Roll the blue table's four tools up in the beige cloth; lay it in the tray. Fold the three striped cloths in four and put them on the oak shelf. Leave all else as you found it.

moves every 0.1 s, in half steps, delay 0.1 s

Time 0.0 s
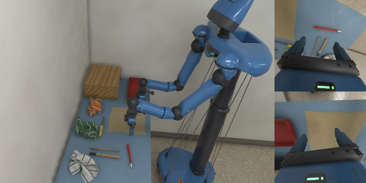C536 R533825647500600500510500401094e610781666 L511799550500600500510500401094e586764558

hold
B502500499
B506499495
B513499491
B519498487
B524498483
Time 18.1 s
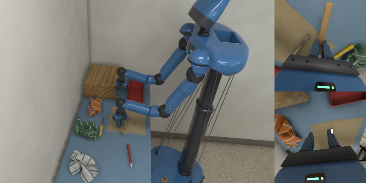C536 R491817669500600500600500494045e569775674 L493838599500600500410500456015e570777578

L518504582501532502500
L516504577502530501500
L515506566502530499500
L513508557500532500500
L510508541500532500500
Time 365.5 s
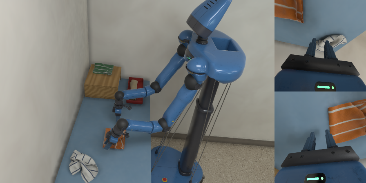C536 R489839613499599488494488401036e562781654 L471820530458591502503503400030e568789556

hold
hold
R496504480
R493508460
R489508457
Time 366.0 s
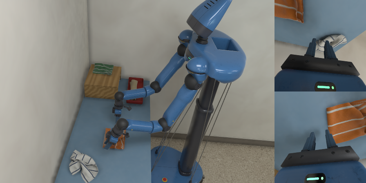C536 R488840610499599487494487401036e561780653 L471820530458591502503503400030e568789556

R491510463
R493512469
R495512476
R495514483500500500500
R496518487
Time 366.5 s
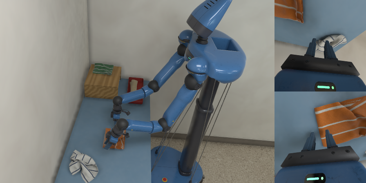C536 R486843601500599488494488401036e556774647 L471820530458591502503503400030e568789556

R497518488
R500518492
R499512496
R500510500
R501510502
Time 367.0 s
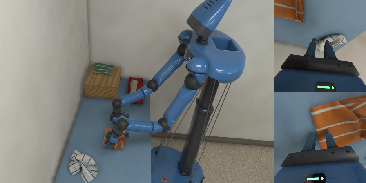C536 R485848599500599488494488401036e553770645 L471820530458591502503503400030e568789556

R501510502
R500508500
R500508500
hold
hold
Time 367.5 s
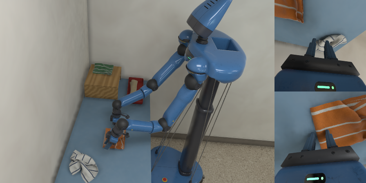C536 R485850599499599488494488401035e553769644 L471820530458591502503503400030e568789556

hold
R501504498498500501494
R501504496 L500500500
R501504496496500499493
R500504494
R500504494496500499492
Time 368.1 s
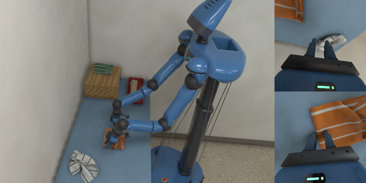C536 R486850599500599487494487401029e553769644 L471820530458591502503503400030e568789556

R500504492494498502500
R498504494494498502494
R500504492496500499500
R500504494496500499496
R500504492494500502493
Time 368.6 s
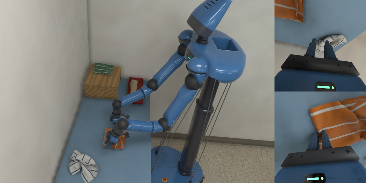C536 R485850598499599484494484401017e553770645 L471819530458591502503503400030e568789556

hold
R501504496496500499497
R500504494
R501504496496500499497
hold
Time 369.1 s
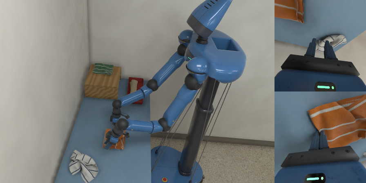C536 R485850596499598480495480402005e553770645 L471820530458591502503503400030e568789556

R506510498498500499500
hold
R504508499
hold
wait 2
R502496499500500500500
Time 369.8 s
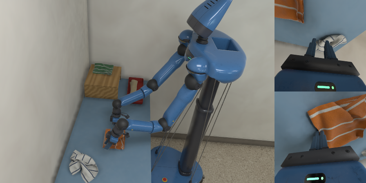C536 R485850596499597477494477403004e553771646 L471820530458591502503503400030e568789556

R503484497498500499500
R503478497496498499500
R500470494
R501462489494500500500
R500458487492500500500
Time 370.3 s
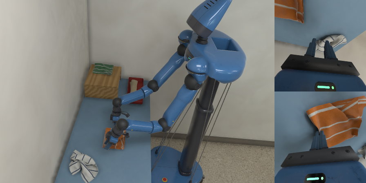C536 R485845595499597475495475403003e555773647 L471820530458591502503503400030e568789556

R499456484492500500500
R498452480494500500500
R500450479494500500500
R498450480492500500500
R498450478490502501500
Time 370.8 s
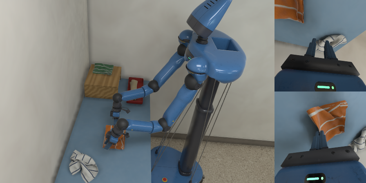C536 R485832590499595468495468405003e556774647 L471820530458591502503503400030e568789556

R498450478488506501500
R497450476488506501500
R497448476489506499500
R496446478490506501500
R494448479488504501500
